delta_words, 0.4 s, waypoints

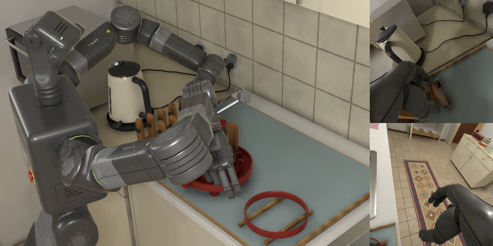R 56 910 1157, 28 96 0, 1 0 -100, 59, tips 15 10 125, 23 84 125, 6 83 126, -10 40 66, -22 39 59. L -5 1060 1790, 14 98 11, 63 0 -77, 25, tips 15 -19 124, 15 -74 125, 7 -43 74, -10 -40 66, -22 -39 60. Base. Camera 1186, -4 53 84, 100 7 0

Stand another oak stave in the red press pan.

R right 0t500500500m500500500r500500500l501500500 L left 1 up 1 near 1 tipaway 0 close 1t500500500i500501500m500500499r500500499l500500500 B500500500
